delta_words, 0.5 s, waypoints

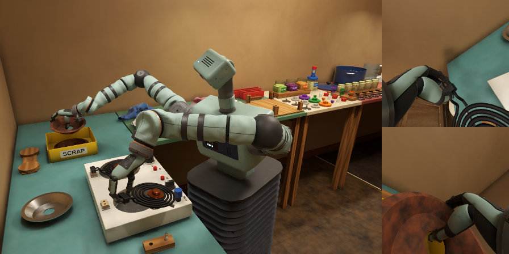R -650 531 1327, -47 88 7, -87 -48 13, 56, tips 12 1 105, 20 73 105, 6 65 105. L -171 450 635, 0 100 0, 68 -1 73, 13, tips 12 -30 104, 21 -55 105, 4 -55 106. Base. Camera 663, 0 37 93, 100 -1 0

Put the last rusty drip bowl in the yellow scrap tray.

R right 3 down 66 near 6 tipnear 1 tipright 8 close 15t501514501i499490500m500496500 L up 1 tipaway 0 close 13t503473486i499507498m501511497 B500500500
